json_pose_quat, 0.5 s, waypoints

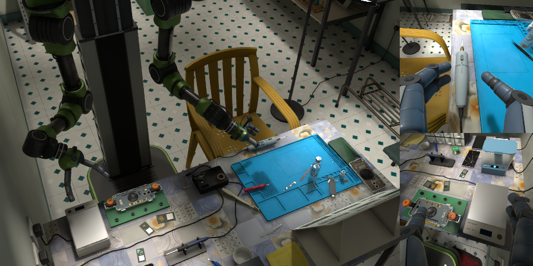R 455 -267 178, 72 26 -64, 34 -94 0, 126, tips 0 -75 145, 12 74 146, -12 74 147. L 423 466 81, 6 81 -58, 100 -9 -2, 49, tips 0 34 145, 12 -33 146, -12 -33 146. Base. Camera 1450 -313 1398, -63 31 -72, 42 91 1
{"right": {"position": [0.455, -0.267, 0.178], "rotation": [0.072, -0.893, -0.156, -0.416], "gripper": 0.126, "thumb": [0.000, -0.075, 0.145], "index": [0.012, 0.074, 0.146], "middle": [-0.012, 0.074, 0.147]}, "left": {"position": [0.423, 0.466, 0.081], "rotation": [0.313, -0.660, -0.597, -0.332], "gripper": 0.049, "thumb": [0.000, 0.034, 0.145], "index": [0.012, -0.033, 0.146], "middle": [-0.012, -0.033, 0.146]}, "base": [0.000, 0.000, 0.000]}

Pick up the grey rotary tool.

{"right": {"index": [0.012, 0.075, 0.147], "middle": [-0.012, 0.075, 0.147]}, "left": {"position": [0.417, 0.501, 0.024], "rotation": [0.313, -0.638, -0.628, -0.319]}}
